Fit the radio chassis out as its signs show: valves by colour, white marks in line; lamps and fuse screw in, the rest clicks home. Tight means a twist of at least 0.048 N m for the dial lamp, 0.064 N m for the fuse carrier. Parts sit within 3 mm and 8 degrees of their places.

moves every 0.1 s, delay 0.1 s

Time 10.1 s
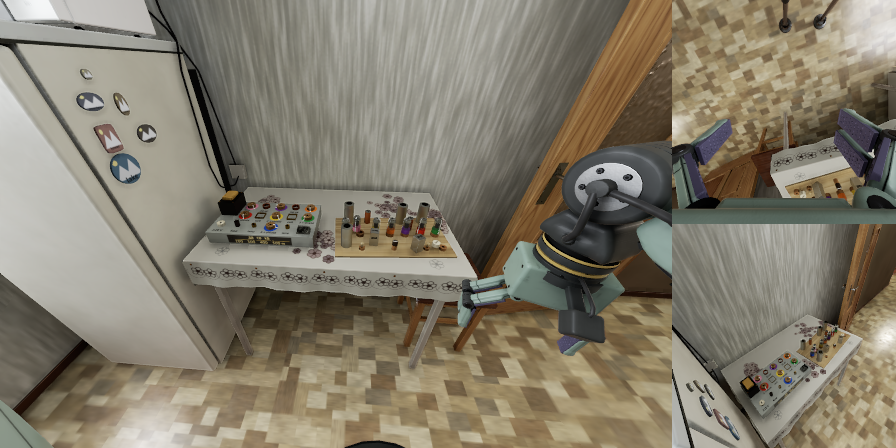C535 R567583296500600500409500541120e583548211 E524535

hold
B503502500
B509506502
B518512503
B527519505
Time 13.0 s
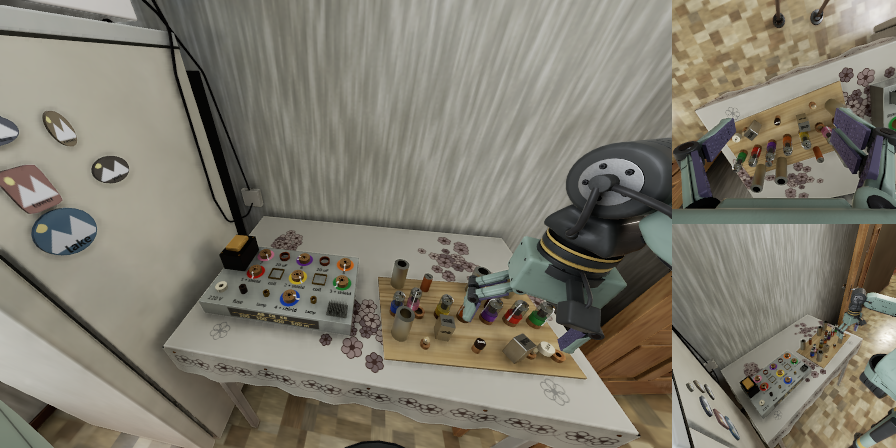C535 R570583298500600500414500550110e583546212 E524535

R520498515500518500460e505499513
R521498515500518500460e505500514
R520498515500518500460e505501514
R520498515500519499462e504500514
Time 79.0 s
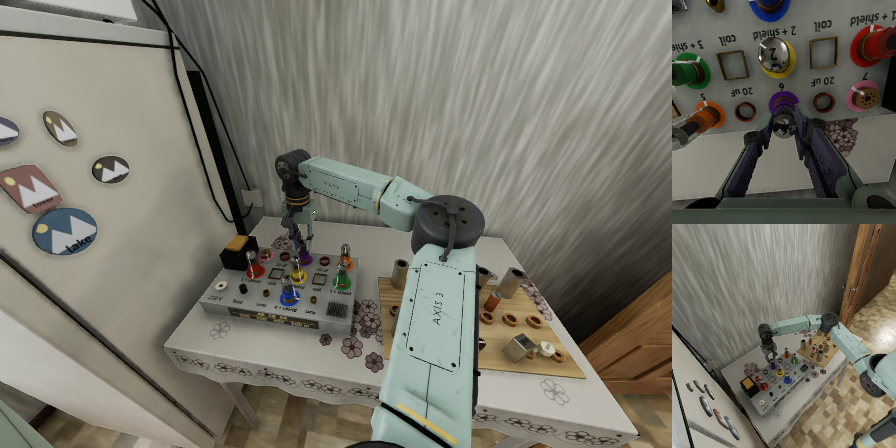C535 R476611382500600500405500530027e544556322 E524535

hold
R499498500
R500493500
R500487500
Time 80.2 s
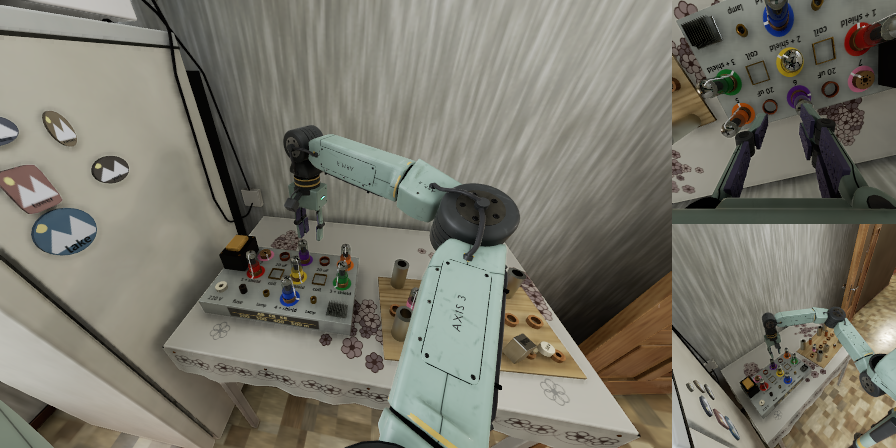C535 R485597377500600501413500549041e550548316 E524535

R525495488499519500500e520500486
R525496489500519500500e521505487
R525498489500519500500e520502485
R525498488499519500500
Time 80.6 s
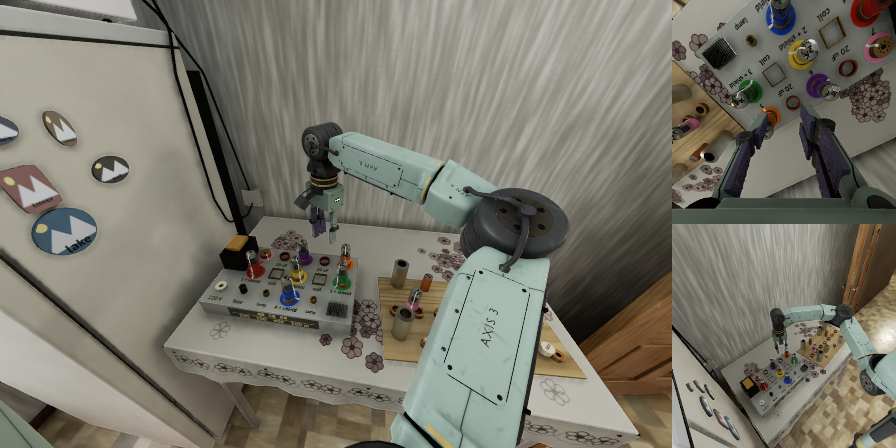C535 R495595372500600501431499572041e559547309 E524535

R525498488499519500500
R525499489500519500500
R524500489500519500500e516500483
R524501489499519500500e517509487
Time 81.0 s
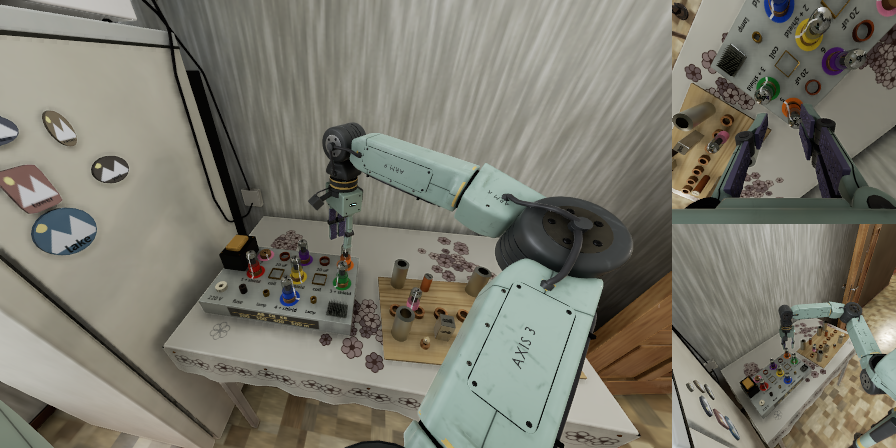C535 R505594368499600500451499587041e567546301 E524535

R525501488499519500500e517509486
R525501489500519499500
R525502488500519499500
R524502488499519500500
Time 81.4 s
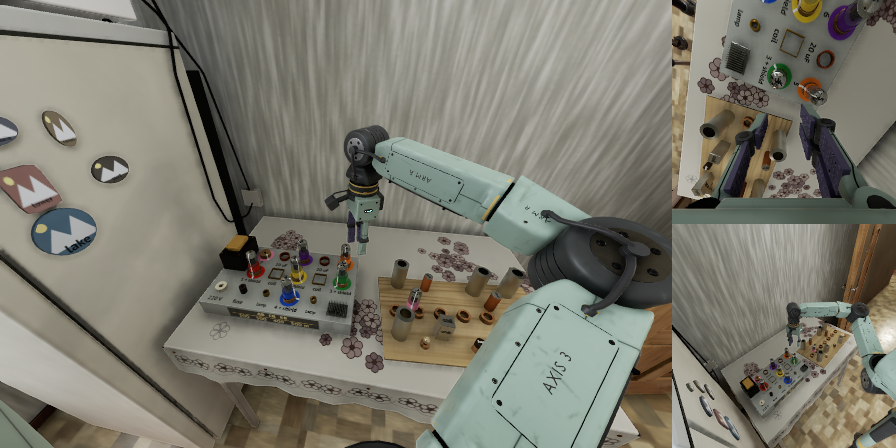C535 R517594362500600501482499598041e574548293 E524535

R525503489499519500500
R525503489500519500500
R525504489500519500500
R524504489500519500500
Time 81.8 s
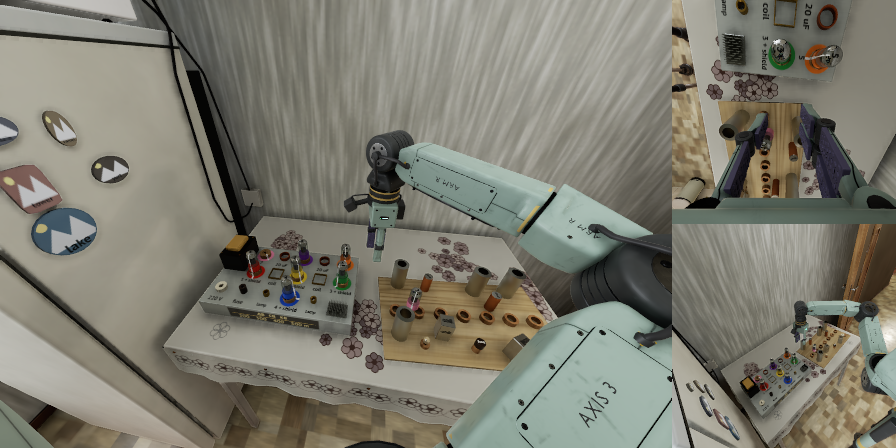C535 R528595357500600500511500599041e580547284 E524535

R524506489500519500500
R525506488500519500500e512507480
R524507489499519500500e513516485
R524509490499519500500e511512484
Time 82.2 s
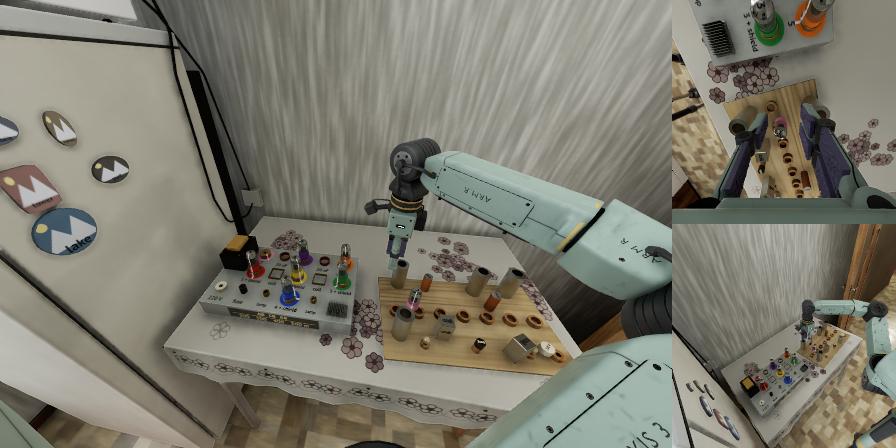C535 R538598352500600501539499592041e585548274 E524535

R523510490500519500500e508505481
R522512489500519500500
R520515490500519500500
R517518493500519500500
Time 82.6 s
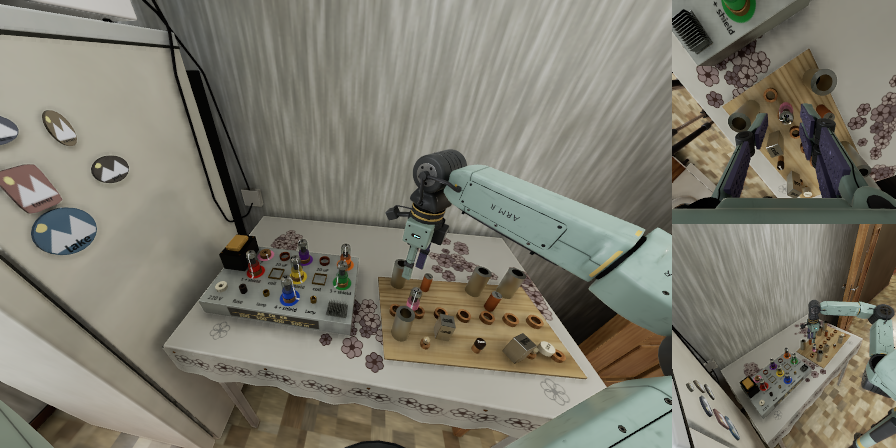C535 R549602347500600500564500577041e589551266 E524535

R511519495500516499500
R506518497500513500500
R502513499500509500500
R501506500500504500500
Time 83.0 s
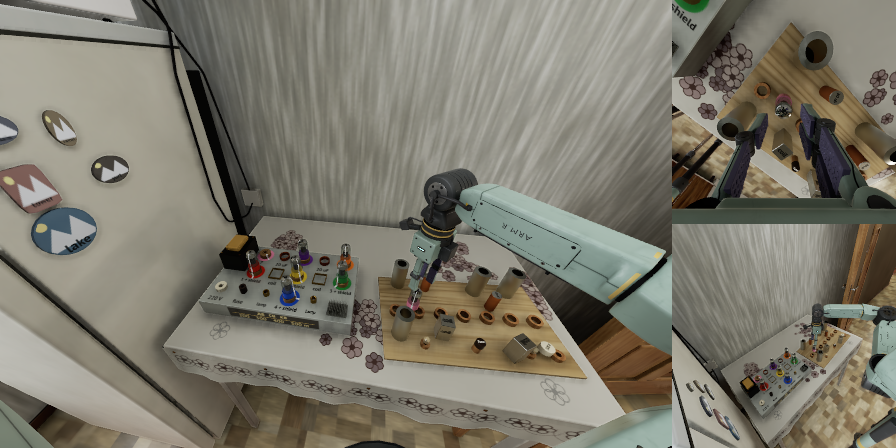C535 R554610345500600500581500558041e590553262 E524535

R500502500
R500500500500501500500
hold
hold
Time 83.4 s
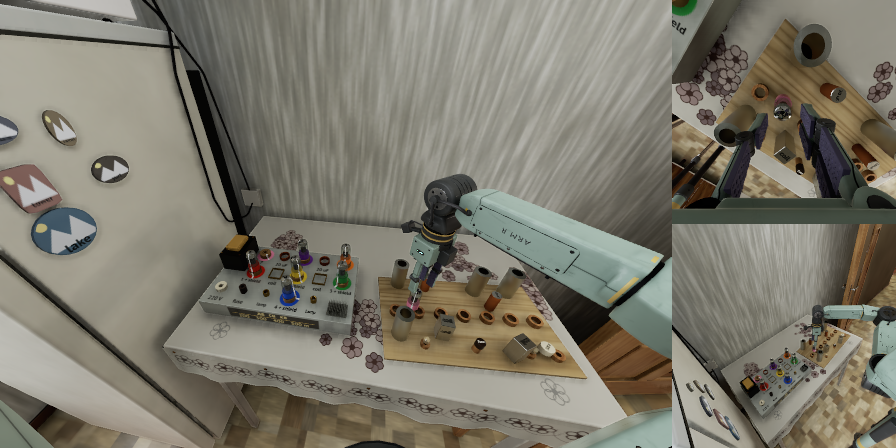C535 R554612345500600500584500555041e590553262 E524535

hold
R499506499
R498512499
R499514499
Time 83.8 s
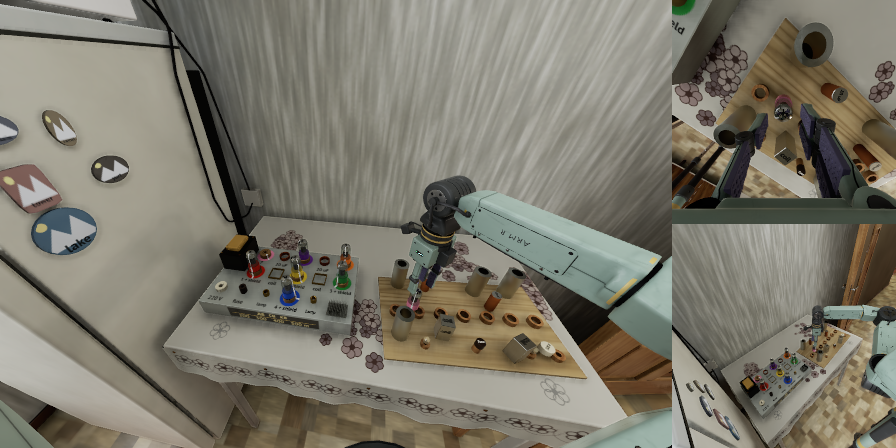C535 R554613344500600500584500555041e591553262 E524535

R500514500
R500514500
R500513500
R500512500
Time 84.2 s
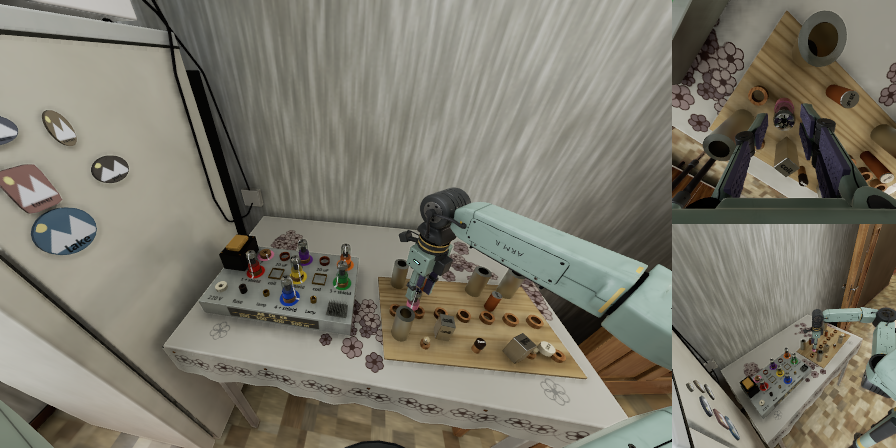C535 R554619344500600500584500555041e591556262 E524535

R500509500
R500505500
hold
R500500500
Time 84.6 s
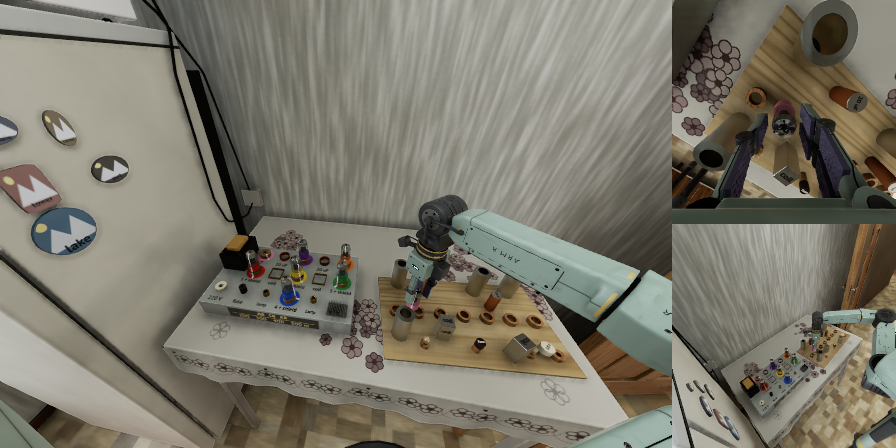C535 R554623344500600500584500555041e592558262 E524535

R500500500500500500476
hold
hold
hold
hold
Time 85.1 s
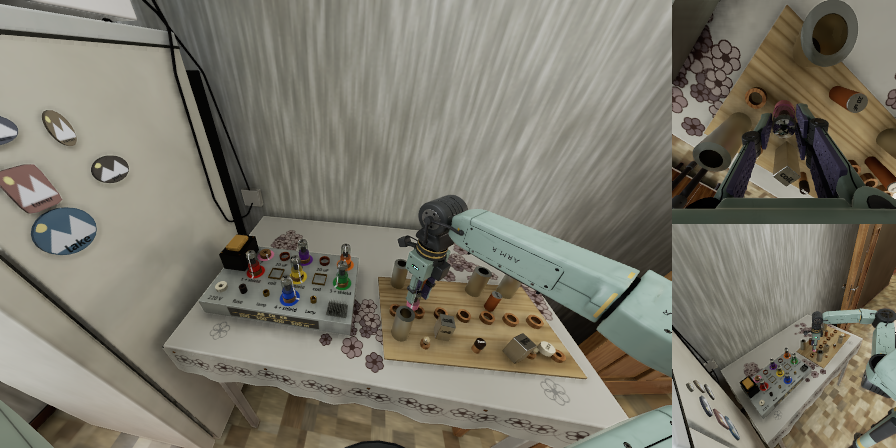C535 R554623344500600500584500555028e592558262 E524535

hold
hold
hold
hold
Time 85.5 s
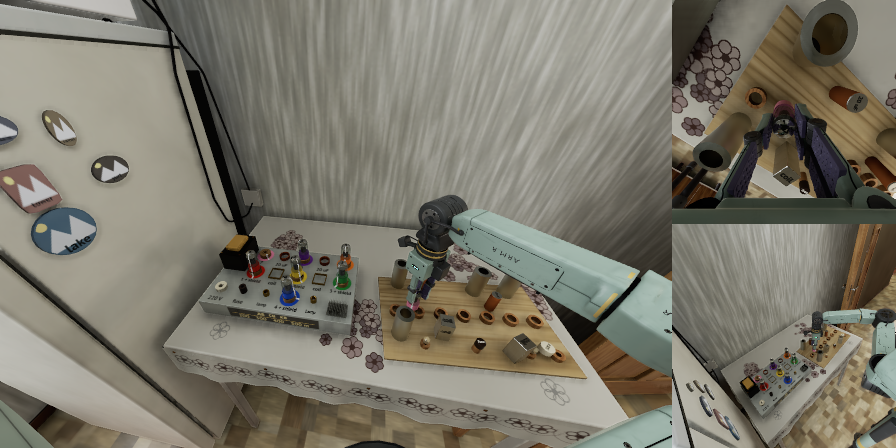C535 R554623344500600500584500555027e592558262 E524535

hold
R500494500
R500486500
R499475500
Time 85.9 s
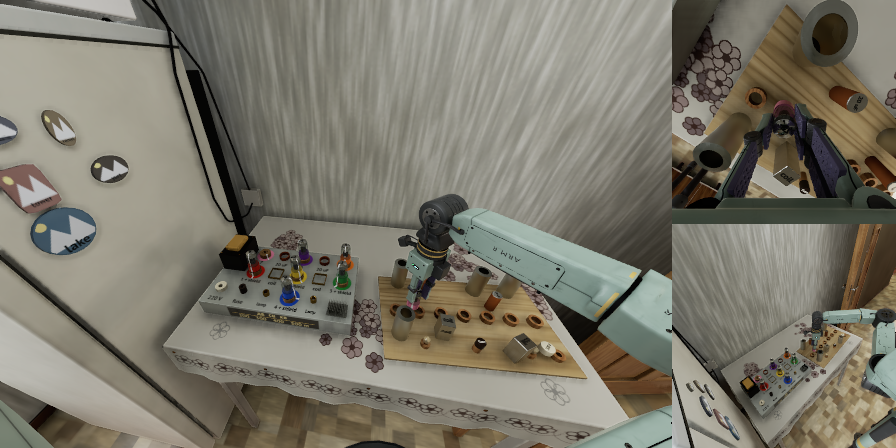C535 R554621344499600500584501555027e592558262 E524535

R496466501500499499500
R489458504500495498500
R481456508501490497500
R472457511501488497500
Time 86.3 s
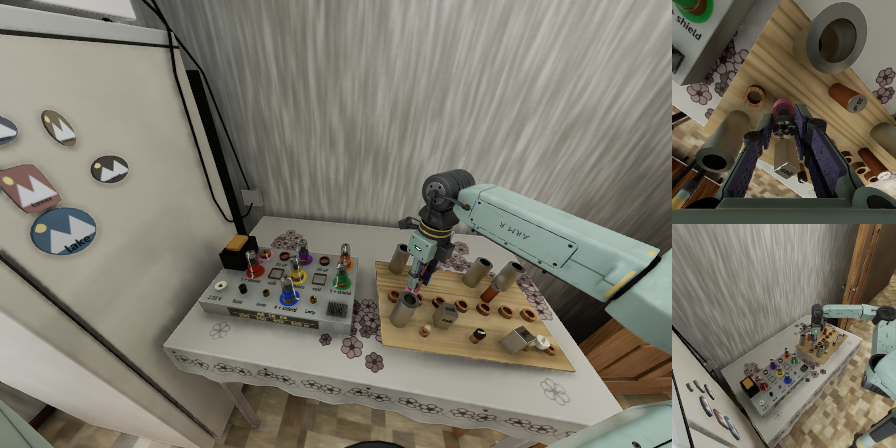C535 R550607345497600499581503558027e590553263 E524535

R466462513500488497500
R460467515500488497500
R456471517501488497500e481492538
R455476517502489497500e481501541
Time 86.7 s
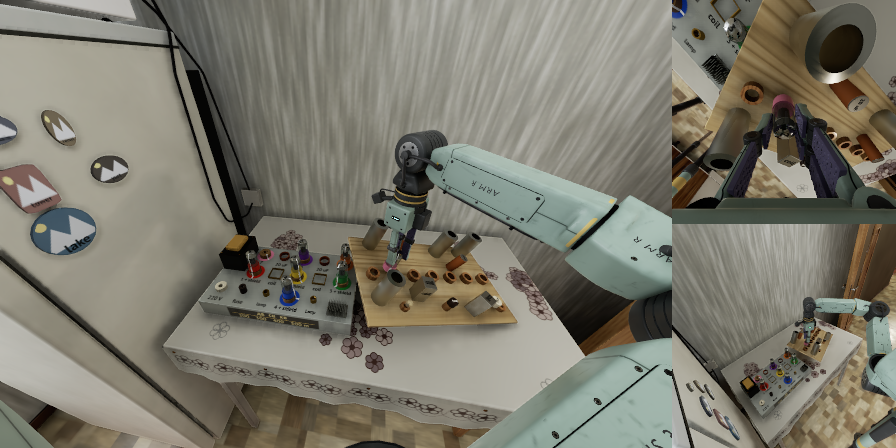C535 R535592351498600499569503572028e584546274 E524535

R454480518502489497500
R454483517501489497500
R451484518502488498500
R452488518502488498500
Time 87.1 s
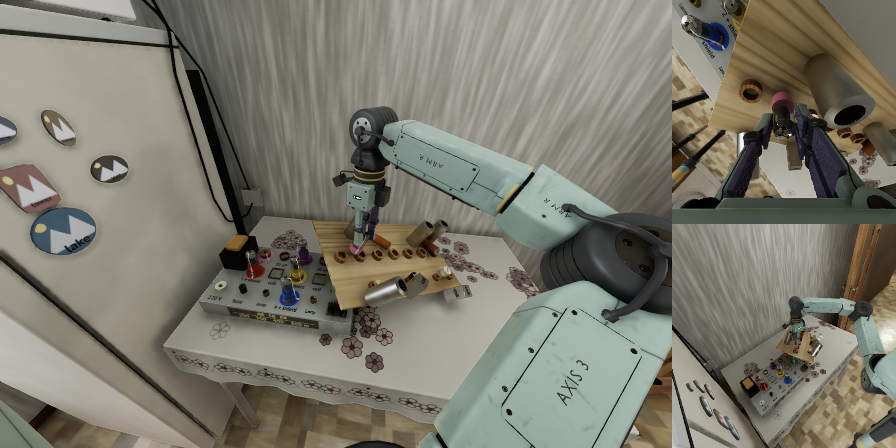C535 R514585359498600498556503583028e574545291 E524535

R452491518502488498500
R451493518503489498500
R451495519503489498500
R449499519503489500500
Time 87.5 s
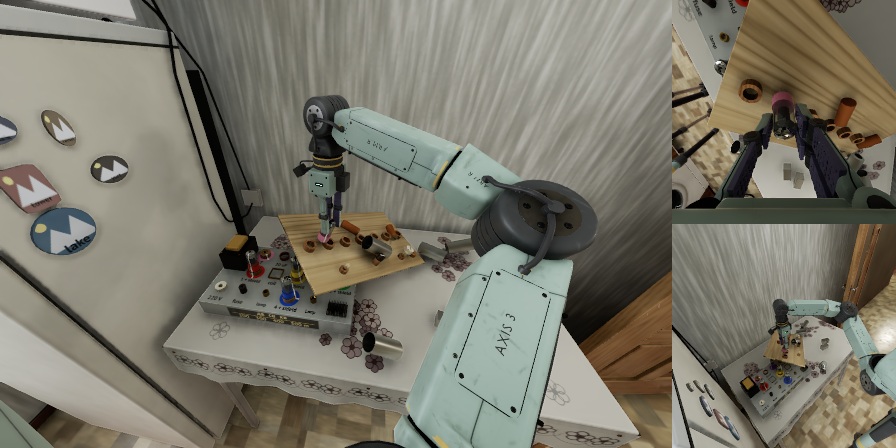C535 R496582366499600498543502590028e559543306 E524535

R449502519502488501500
R449504519502488500500
R450506518502488500500
R452510518502488500500
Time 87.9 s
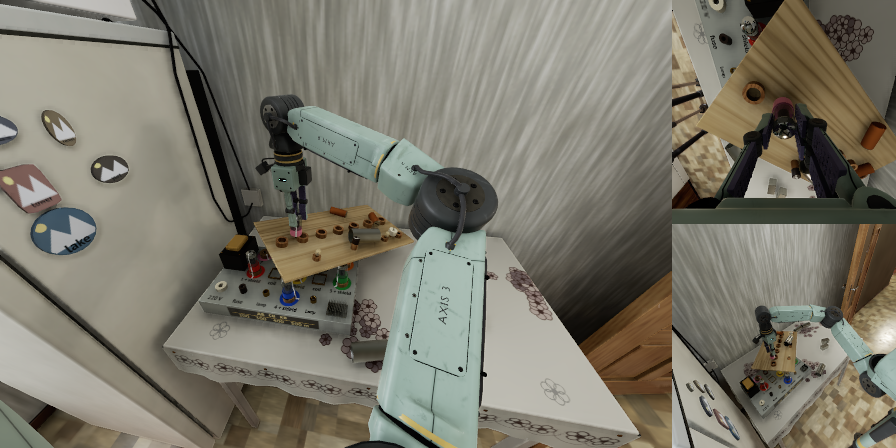C535 R472583376500600498525502597028e540543319 E524535

R452515519502488501500
R454520518503489501500
R458526516503489501500
R468530513502489501500
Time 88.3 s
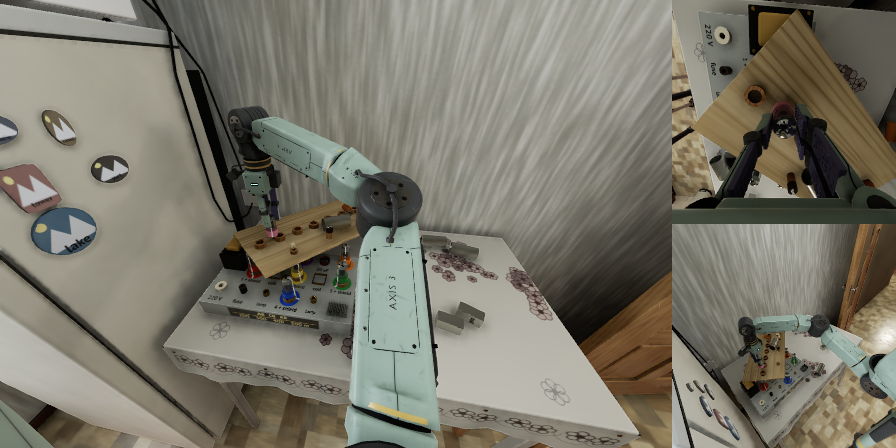C535 R452589383501600498508502600028e520548327 E524535

R476542510501487501500
R485550509501487501500e499518506
R492551506500488500500e506517505
R498543506500492500500e509517504
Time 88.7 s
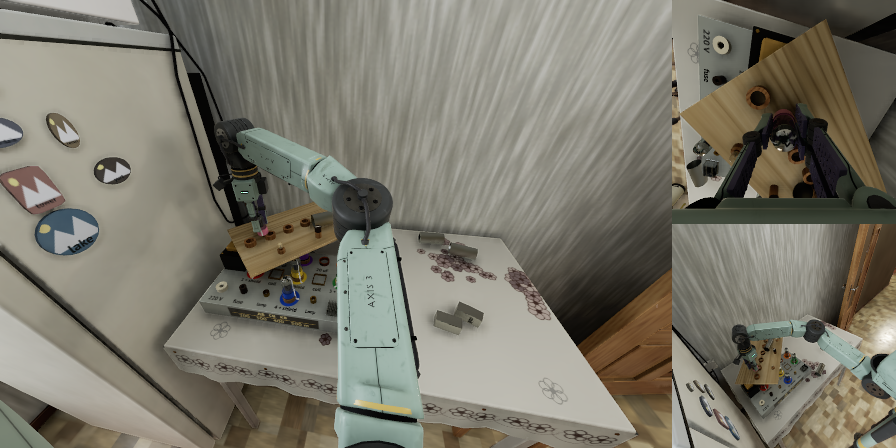C535 R443595387501600500491500600028e510552331 E524535

R499504504499501500500
hold
hold
hold
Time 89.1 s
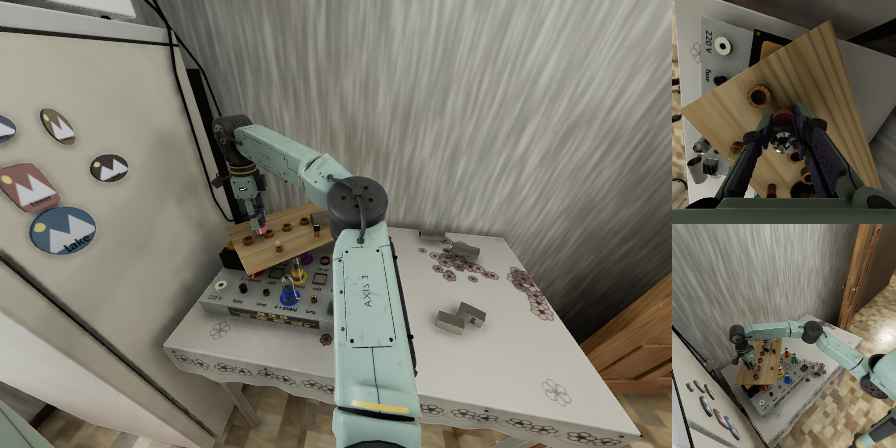C535 R443594386501600498491503600028e509551329 E524535

hold
hold
hold
hold
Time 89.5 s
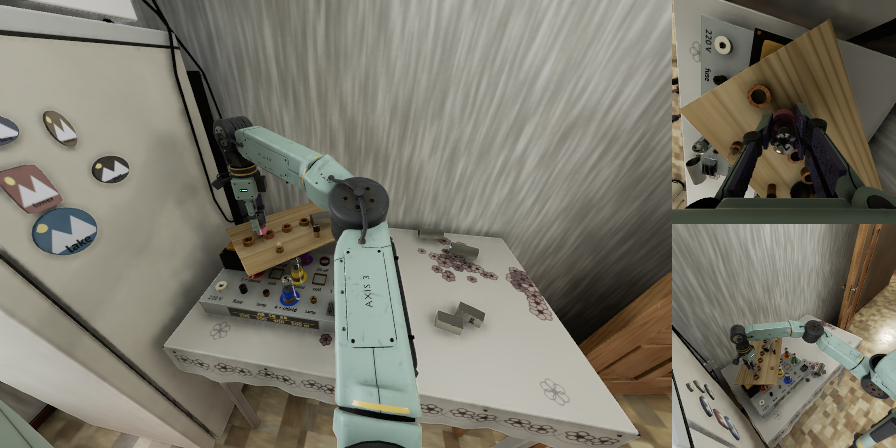C535 R443594386501600498490502600028e509552329 E524535

hold
hold
hold
hold
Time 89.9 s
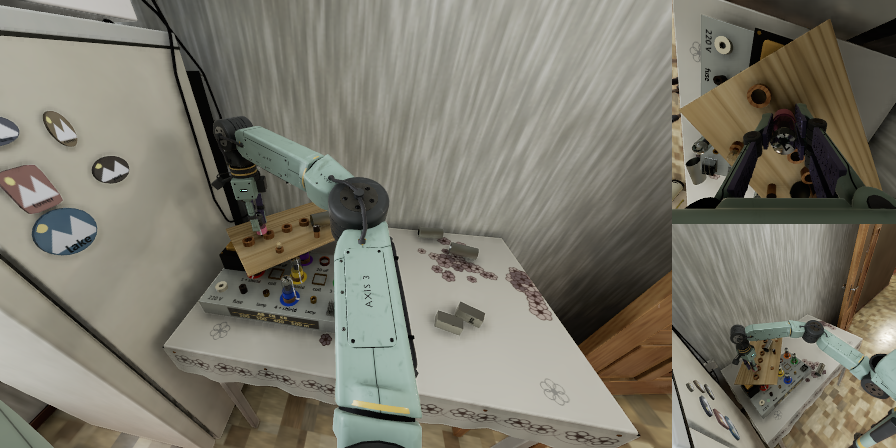C535 R443594386501600498490502599027e509552329 E524535

hold
E503500
E521503
E551508
E585513
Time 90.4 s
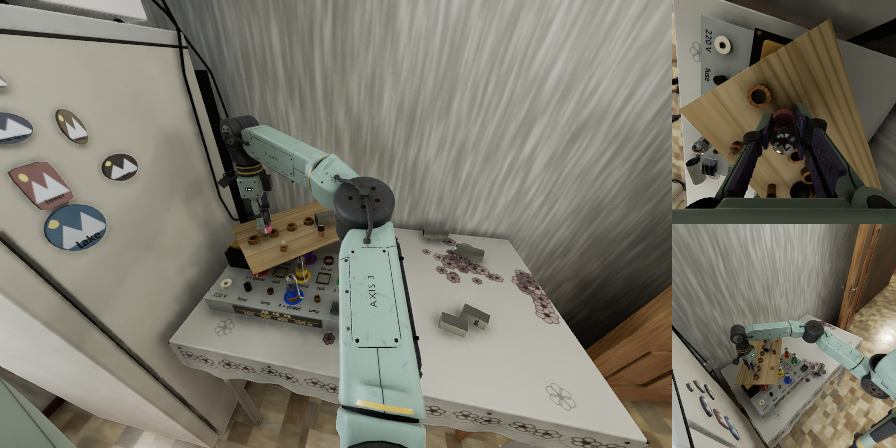C536 R450594388501600498495502600027e514551329 E526536

E611517
E622519
E617518
E594514
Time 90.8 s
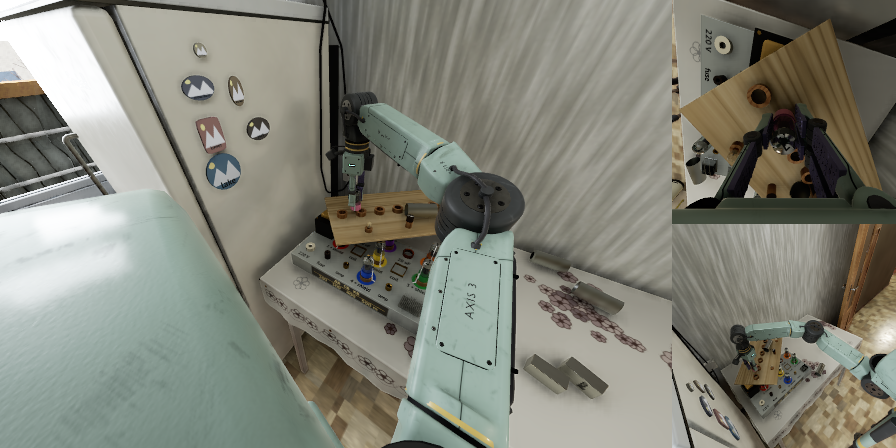C540 R526592394500600498539502592027e557550313 E553540

E559509
hold
hold
hold
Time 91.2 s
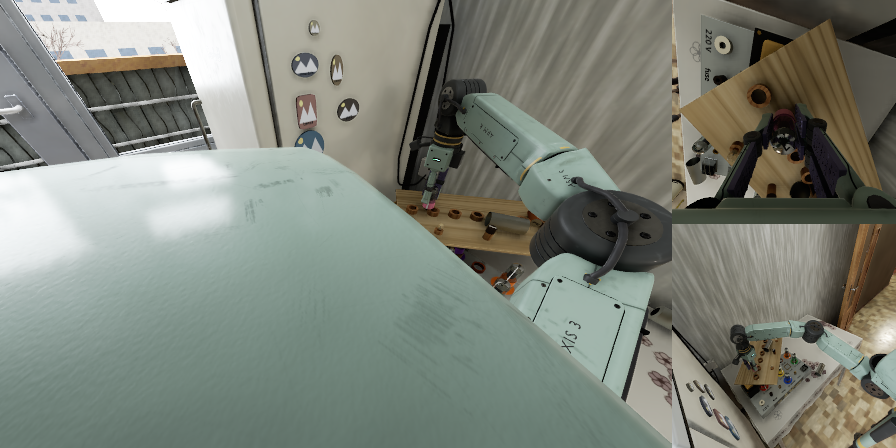C542 R567592383499600498562502579027e576549296 E567542

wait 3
E498500
E486501
E463502
E434504
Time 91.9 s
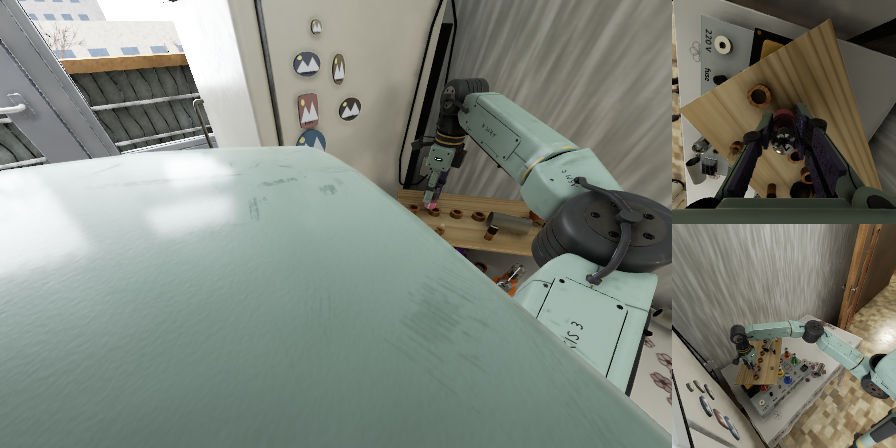C542 R567592383499600498561502579027e576549296 E567542

E403506
E377508
E357510
E344510
